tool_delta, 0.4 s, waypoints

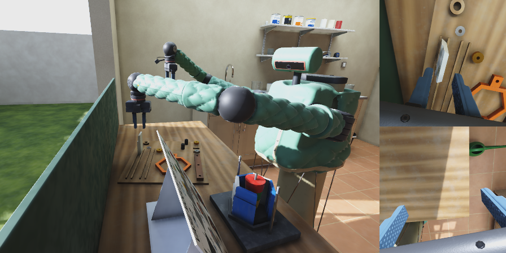R -126 169 1403, 0 100 0, -38 0 92, 110. L -233 329 958, 0 100 0, 100 0 3, 30. Camera 1344, 1 32 95, 100 -3 0

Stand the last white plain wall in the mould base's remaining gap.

R500500500500500500500 L500499544500500500500
